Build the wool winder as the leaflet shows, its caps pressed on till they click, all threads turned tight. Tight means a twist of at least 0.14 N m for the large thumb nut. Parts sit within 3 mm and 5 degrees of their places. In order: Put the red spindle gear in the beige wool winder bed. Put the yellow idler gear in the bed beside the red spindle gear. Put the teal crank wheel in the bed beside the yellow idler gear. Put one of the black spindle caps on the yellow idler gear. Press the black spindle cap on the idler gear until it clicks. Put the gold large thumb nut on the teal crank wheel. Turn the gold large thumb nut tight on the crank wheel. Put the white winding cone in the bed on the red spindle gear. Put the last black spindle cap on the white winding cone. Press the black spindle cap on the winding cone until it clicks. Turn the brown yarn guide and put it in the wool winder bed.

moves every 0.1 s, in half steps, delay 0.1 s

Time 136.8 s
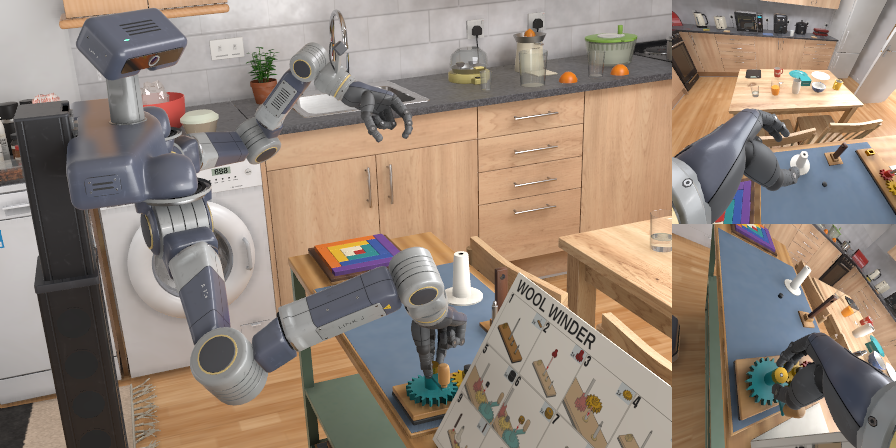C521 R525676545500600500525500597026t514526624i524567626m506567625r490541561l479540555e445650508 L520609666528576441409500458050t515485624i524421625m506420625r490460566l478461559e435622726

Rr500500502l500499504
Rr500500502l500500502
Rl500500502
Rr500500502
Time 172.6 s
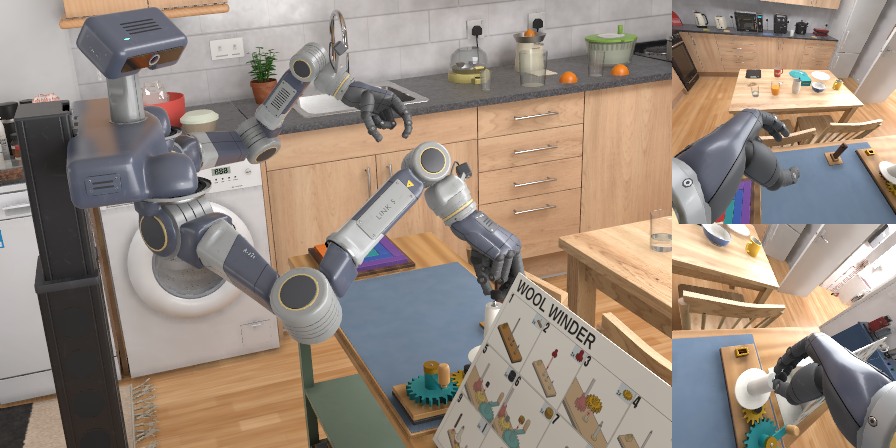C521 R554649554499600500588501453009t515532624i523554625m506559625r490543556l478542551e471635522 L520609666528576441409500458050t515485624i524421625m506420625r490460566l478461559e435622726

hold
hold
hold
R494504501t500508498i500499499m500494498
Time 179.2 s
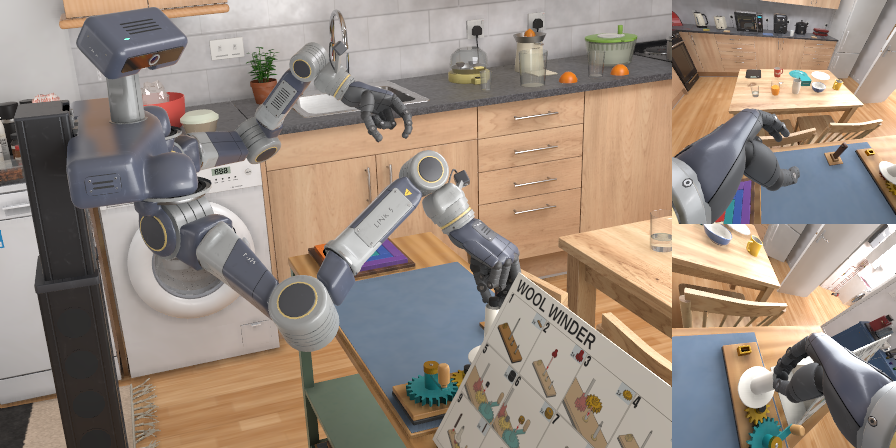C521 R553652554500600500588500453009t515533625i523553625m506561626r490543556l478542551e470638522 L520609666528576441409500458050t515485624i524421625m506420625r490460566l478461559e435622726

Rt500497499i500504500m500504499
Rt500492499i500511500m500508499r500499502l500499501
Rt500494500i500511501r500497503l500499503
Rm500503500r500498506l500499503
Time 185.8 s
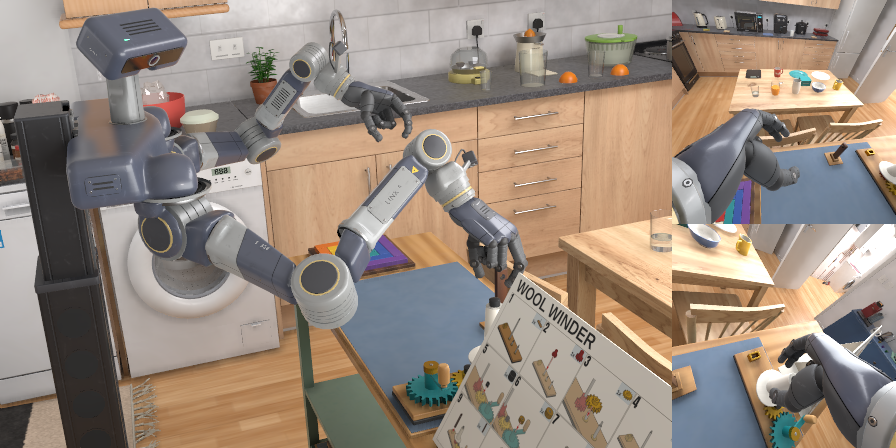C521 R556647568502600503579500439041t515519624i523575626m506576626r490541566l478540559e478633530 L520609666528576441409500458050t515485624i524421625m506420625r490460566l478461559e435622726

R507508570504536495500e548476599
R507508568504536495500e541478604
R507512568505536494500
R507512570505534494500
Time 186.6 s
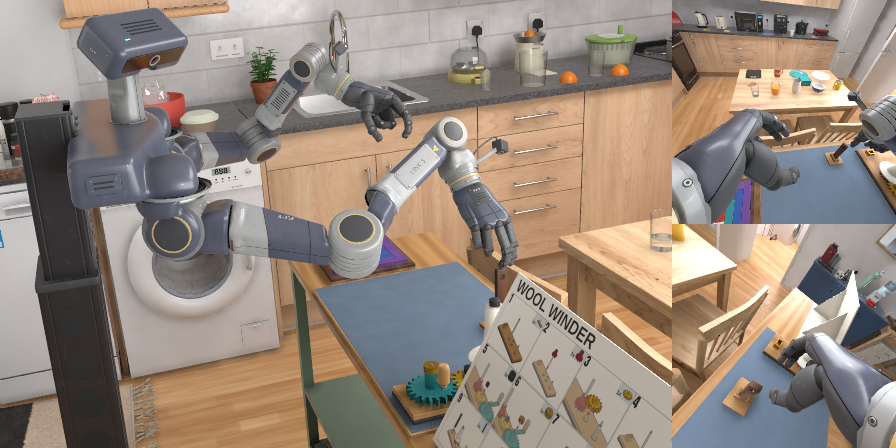C521 R563654601512599504534500406042t515519624i523575626m506576626r490541566l478540559e490628569 L520609666528576441409500458050t515485624i524421625m506420625r490460566l478461559e435622726

R493502546504502493500
R490496531504496493500
hold
hold
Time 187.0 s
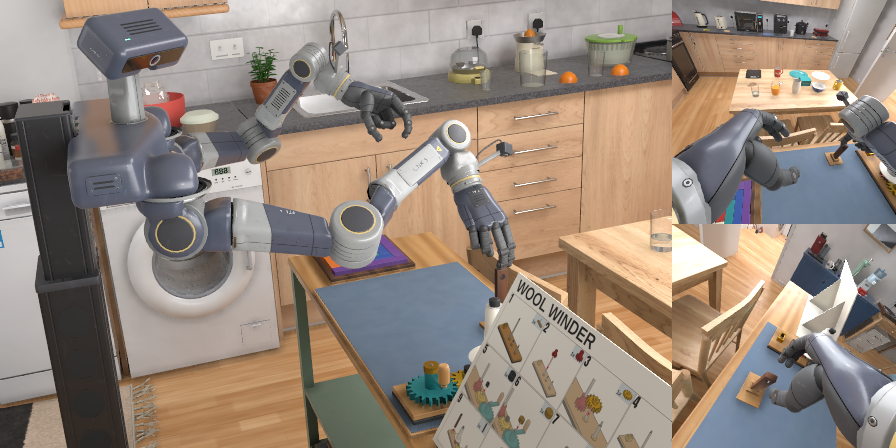C521 R563656604513599503528500404042t515519624i523575626m506576626r490541566l478540559e490627574 L520609666528576441409500458050t515485624i524421625m506420625r490460566l478461559e435622726

hold
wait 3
R489484522
hold
hold
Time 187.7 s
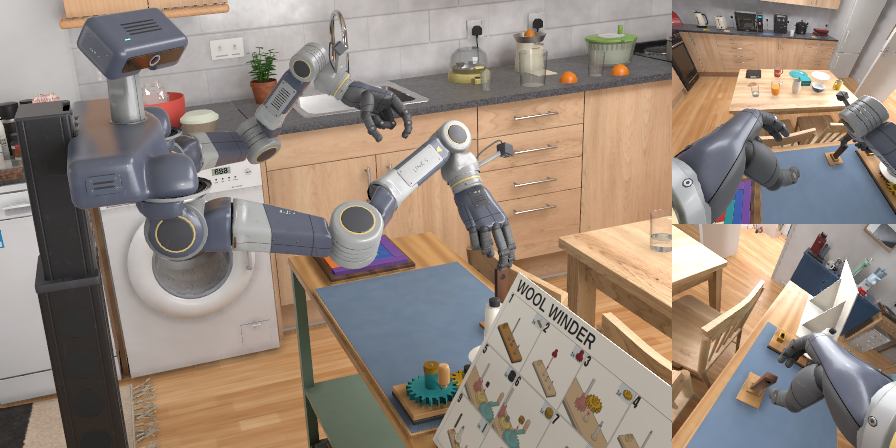C521 R564656604513599504528500404042t515519624i523575626m506576626r490541566l478540559e490627574 L520609666528576441409500458050t515485624i524421625m506420625r490460566l478461559e435622726

R487484523
hold
R487488523t500505500i500496500m500495500
R488504524i500495500m500494500
R491520524t500505500i500495500m500494500
R492528525t500504500i500495500m500494500
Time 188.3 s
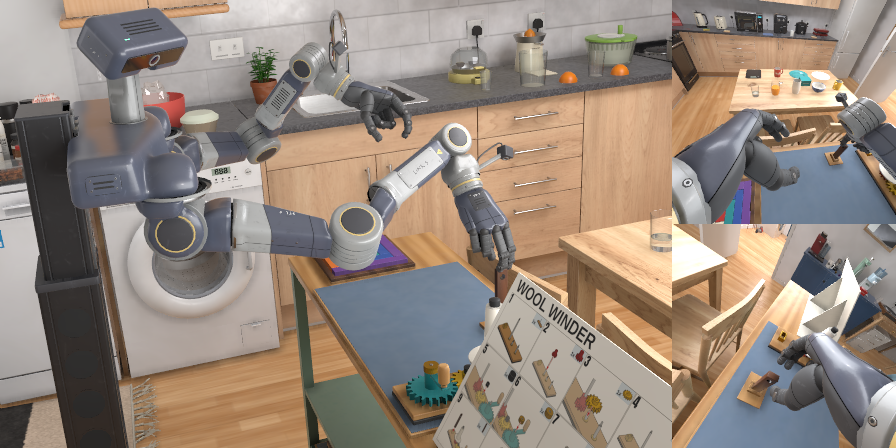C521 R564659604513599504528500404033t515523624i523571626m506571626r490541566l478540559e490628574 L520609666528576441409500458050t515485624i524421625m506420625r490460566l478461559e435622726

R492530525t500504500i500495500m500494500
R491524526505488494500t500504500i500495500m500494500e498494540
R491516526t500504500i500494500m500494500
R491502526t500504500i500494500m500494500
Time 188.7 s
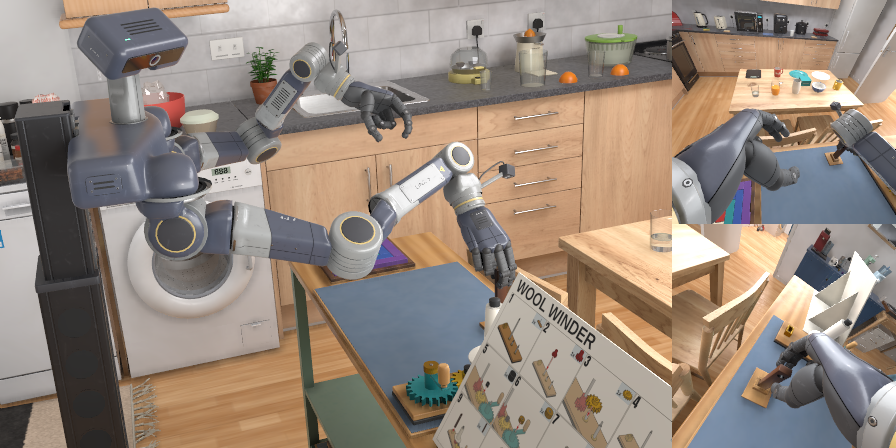C521 R565668604513599504529500404021t515528624i523564626m506563626r490541566l478540559e489633573 L520609666528576441409500458050t515485624i524421625m506420625r490460566l478461559e435622726

R488494527t500504500i500494500m500494500
R487488528t500504500i500494500m500494500
Rt500504500i500494500m500494500
Rt499505500i500494500m500494500
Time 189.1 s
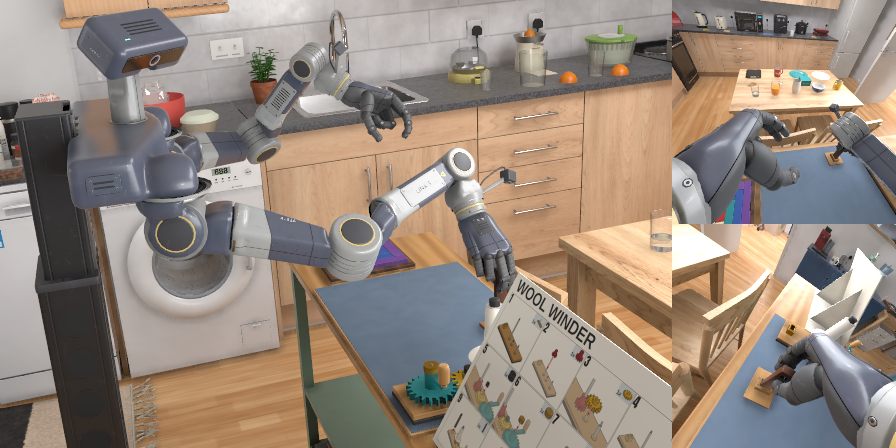C521 R565670605513599504529500404010t516531625i524557626m506556626r490541566l478540559e489633574 L520609666528576441409500458050t515485624i524421625m506420625r490460566l478461559e435622726

Rt500501500i500496500m500498499
Rt500510497i499496498m500496497r500500499
Rt502518493i498493496m499492495r500500497l500500497
Rt502524491i498491495m499490494l501500497
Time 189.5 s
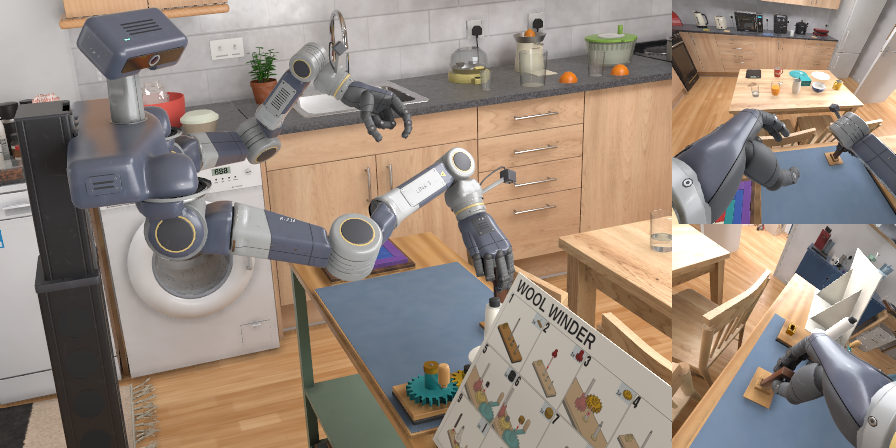C521 R565670605513599504529500404008t515532625i524555626m507555626r490541565l478540559e489633574 L520609666528576441409500458050t515485624i524421625m506420625r490460566l478461559e435622726

Rt502522492i498490496r500500497
R486472527i498489496m499489495r500500497l501501498
R486452527l500500498
R490432515502484494500r500500497l500500498
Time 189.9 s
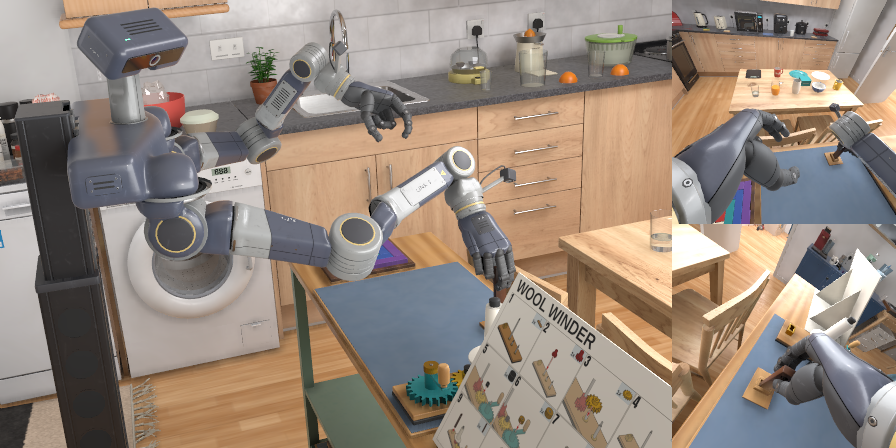C521 R565667604513599504529500404007t515533624i524555625m505555626r490541561l479540555e489632574 L520609666528576441409500458050t515485624i524421625m506420625r490460566l478461559e435622726

R497422495502474494500l500500498
R501428477502466494500r500501497l500501498
R503440471501462496500
R503452471500460497500r500501498l500501498
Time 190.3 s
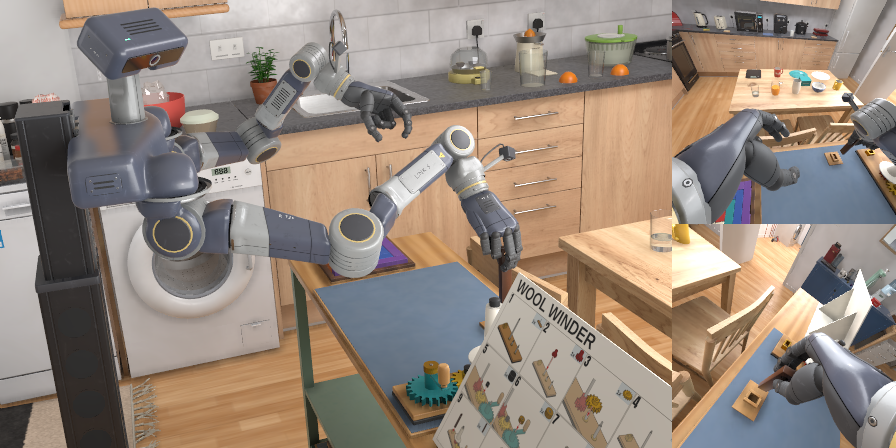C521 R567656598512599506542500409007t515533624i524555625m505554626r490541558l479541553e490629567 L520609666528576441409500458050t515485624i524421625m506420625r490460566l478461559e435622726

R503460471500458497500
R503466471503460497500
R503470468501462498500r499501499l500501499
R504474467501462498500e499486486
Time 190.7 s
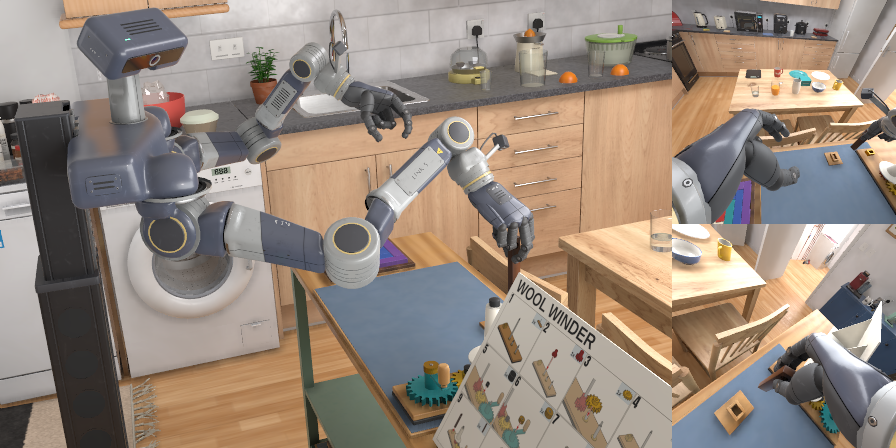C521 R569648589510599509565500424007t515533624i524555625m505554626r490542557l478541552e489628555 L520609666528576441409500458050t515485624i524421625m506420625r490460566l478461559e435622726

R505476465501462498500e499484486
R506480464501462498500
R506484464501462498500
R505488463500464500500
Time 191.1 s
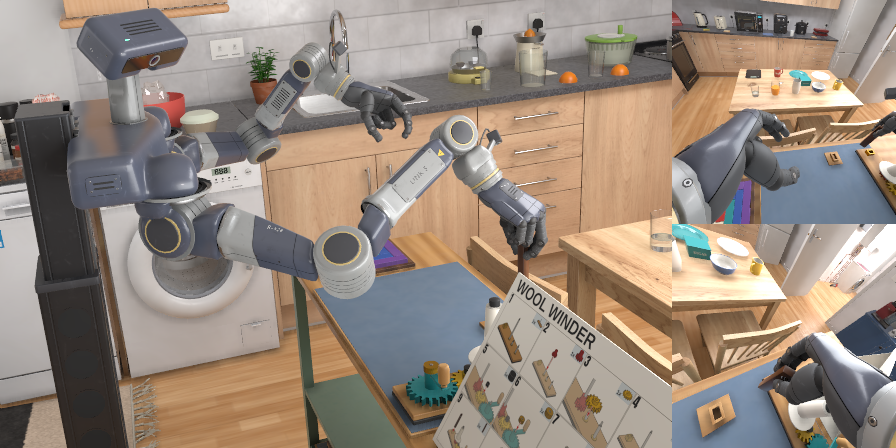C521 R572644581508599512584500446007t515533624i524555625m505554626r490542556l478542551e486628544 L520609666528576441409500458050t515485624i524421625m506420625r490460566l478461559e435622726

R506490461500464500500
R506494461501464498500
R507500459501464498500
R507506459500464500500
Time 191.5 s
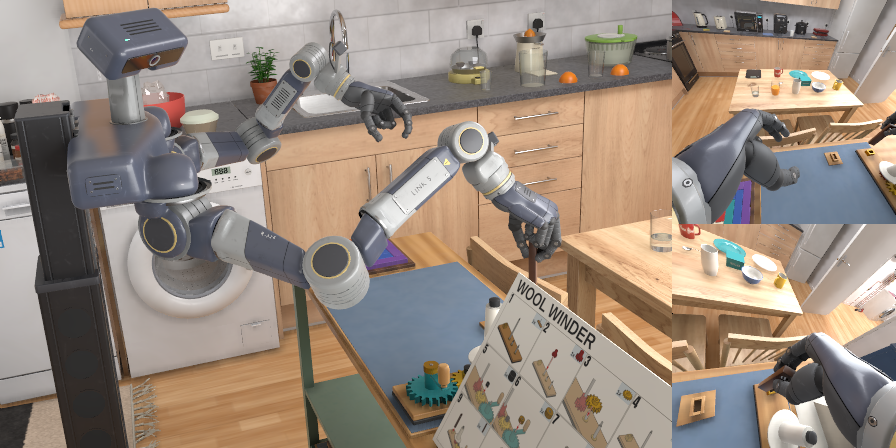C521 R574642572504599514596500471007t515533624i524555625m505554626r490542556l478542551e482629536 L520609666528576441409500458050t515485624i524421625m506420625r490460566l478461559e435622726

R505514463500462500500
R503524468500462500500
R503532474500462497500
R501540483500462497500
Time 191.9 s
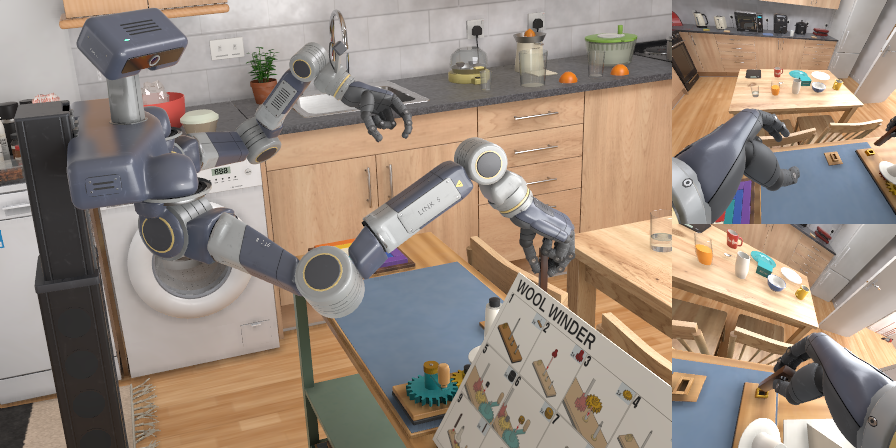C521 R577646564500599514600501498007t515533624i524555625m505554626r490542556l478542551e480631532 L520609666528576441409500458050t515485624i524421625m506420625r490460566l478461559e435622726

R498546490500462497500
R496544499500466497500
R493534505498474496500
R492520509498482496500e526480537
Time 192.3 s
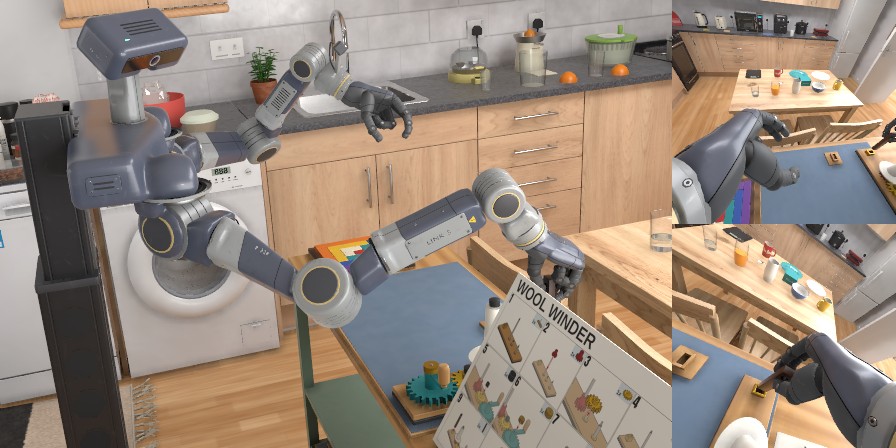C521 R578658560496599514597501525007t515533624i524555625m505554626r490542556l478542551e479636533 L520609666528576441409500458050t515485624i524421625m506420625r490460566l478461559e435622726

R493504512498488496500
R493492512
hold
hold
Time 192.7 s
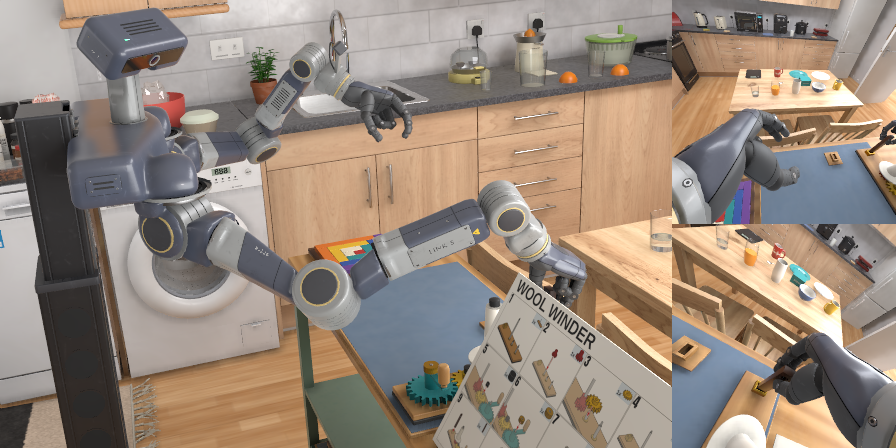C521 R578660560495599513596501528007t515533624i524555625m505554626r490542556l478542551e478636532 L520609666528576441409500458050t515485624i524421625m506420625r490460566l478461559e435622726

hold
R490486515501494496500
hold
R493488515498496493500
R493492515495498493500
R493492515i497488495r500501500
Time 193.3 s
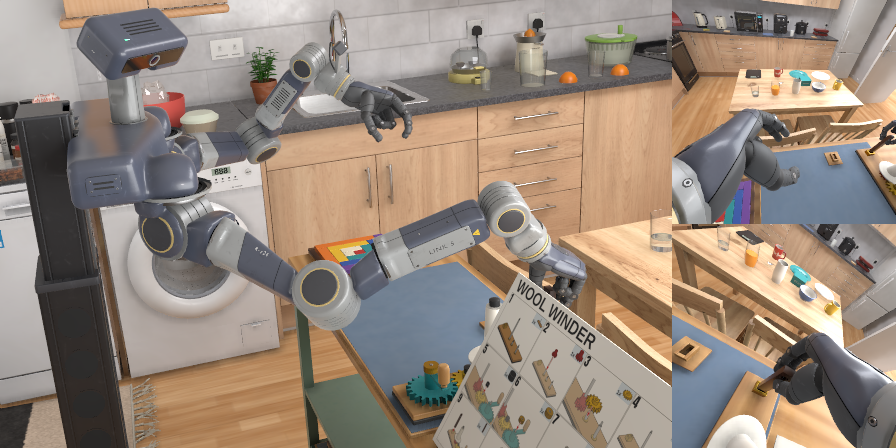C521 R578660560496599513596500528007t515533624i524555625m505554626r490542556l478542551e478636532 L520609666528576441409500458050t515485624i524421625m506420625r490460566l478461559e435622726

R493492515
R491494514499496494500
R491494514
R493496512
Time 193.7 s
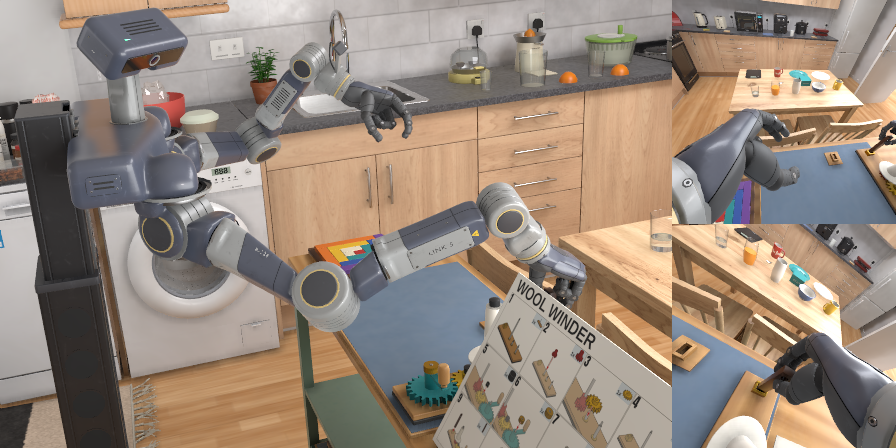C521 R578662560497599512596500528007t515533624i524555625m505554626r490543556l478542551e478637532 L520609666528576441409500458050t515485624i524421625m506420625r490460566l478461559e435622726

R491498514
hold
hold
hold
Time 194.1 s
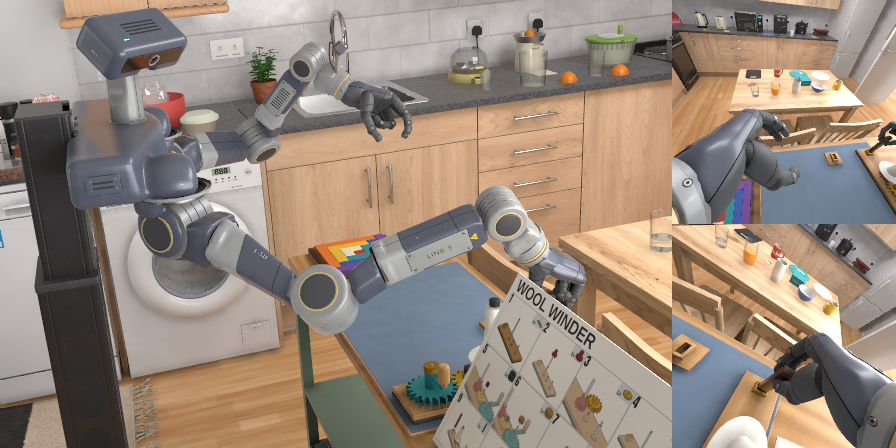C521 R578662560497599512596499528006t515533624i524555625m505554626r490543556l478542551e478638532 L520608666528576441409500458050t515485624i524421625m506420625r490460566l478461559e435622726

R493492512
R493488512
R494488513
R494488516
R492488516
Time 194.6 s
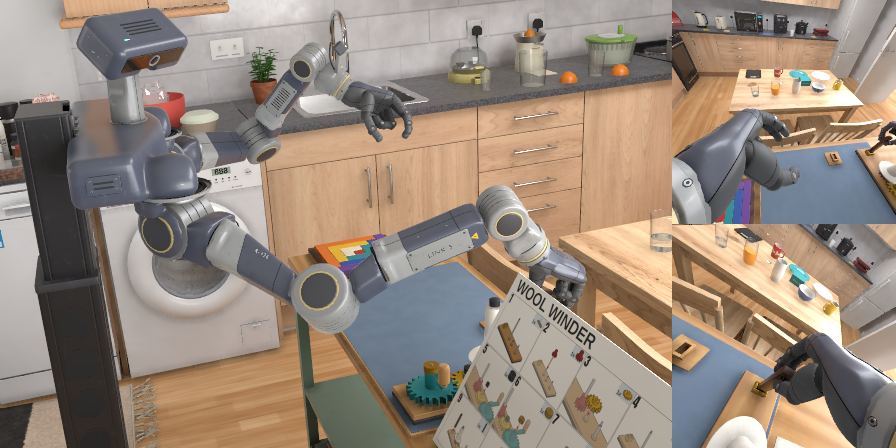C521 R579662560497599512596500528006t515533624i524555625m505554626r490543556l478542551e478637532 L520609666527576441409500458050t515485624i524421625m506420625r490460566l478461559e435622726

R489490514
R488490511
R487490510
R490490510
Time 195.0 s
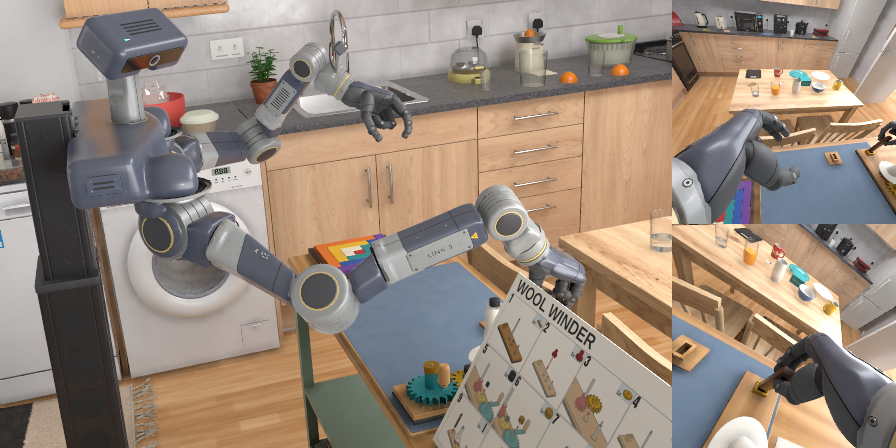C521 R578662560497599512596500528007t515533624i524555625m505554626r490543556l478542551e478638532 L520609666528576441409500458050t515485624i524421625m506420625r490460566l478461559e435622726

R492488509
R494488511
R495488512
R497488513
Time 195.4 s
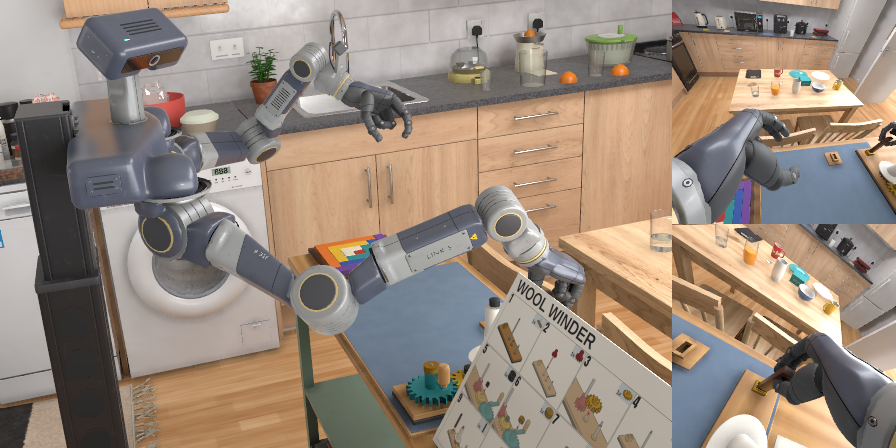C521 R578662560497599512596500528007t515533624i524555625m505554626r490543556l478542551e478638532 L520609666528576441409500458050t515485624i524421625m506420625r490460566l478461559e435622726

R494486516
R493486518
R493488518
R490492515
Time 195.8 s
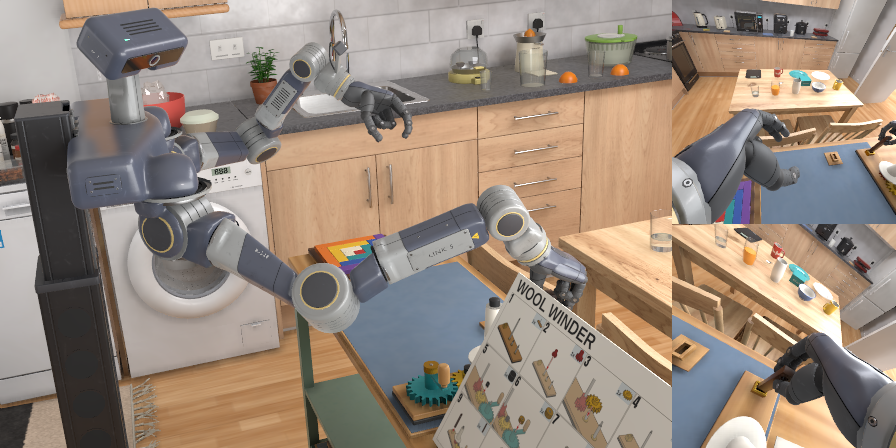C521 R579662560497599512596500528007t515533624i524555625m505554626r490543556l478542551e478637532 L520609666528576441409500458050t515485624i524421625m506420625r490460566l478461559e435622726

R488494511
R490496510
hold
hold
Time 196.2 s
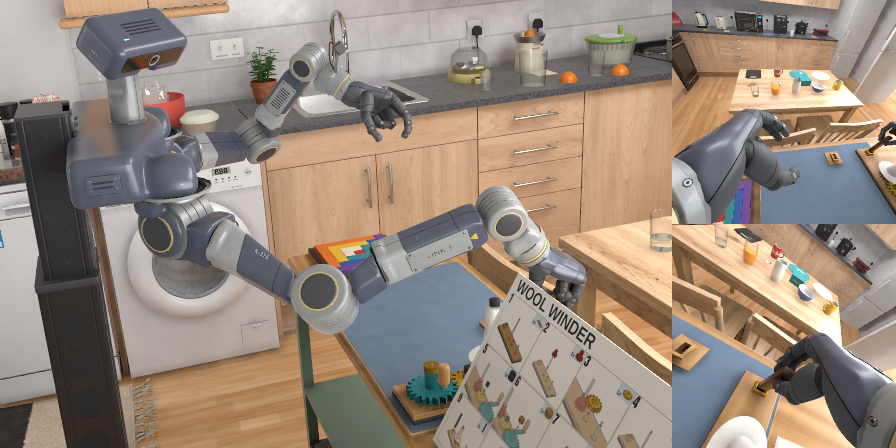C521 R578662560497599512596499528006t515533624i524555625m505554626r490543556l478542551e478638532 L520608666528576441409500458050t515485624i524421625m506420625r490460566l478461559e435622726

R491486514
R491476514
R493474512
R493476512
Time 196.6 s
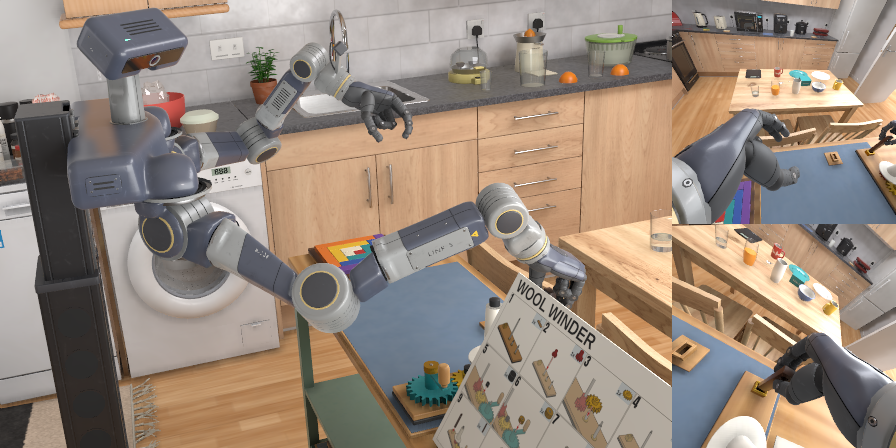C521 R578660560497599512596500528007t515533624i524555625m505554626r490543556l478542551e478637532 L520609666527576441409500458050t515485624i524421625m506420625r490460566l478461559e435622726

hold
R490484515
hold
hold
